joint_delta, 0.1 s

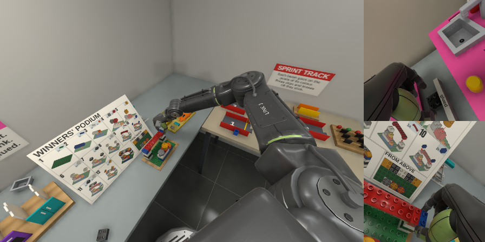R joints 91 38 -123 81 76 -25 33, 587 -190 867, -4 0 -100, 91 42 -3, 14, tips 13 26 124, 15 66 125, 7 45 63, -10 43 56, -22 42 51. L joints 75 73 -112 59 69 -72 121, 341 707 838, 1 0 -100, 54 -84 1, 27, tips 15 -17 124, 16 -75 125, 6 -43 74, -10 -40 66, -21 -39 60. Torso joints 465. Base. Camera 95 -39 1438, 62 -36 -70, -50 -87 0

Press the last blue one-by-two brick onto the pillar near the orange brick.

R505503501504502497498486t506537484i506464483m500500500r500500500l501499501 L500502500502500501501501t501501501i500500500m500500499r500500499l500500500 B500500500
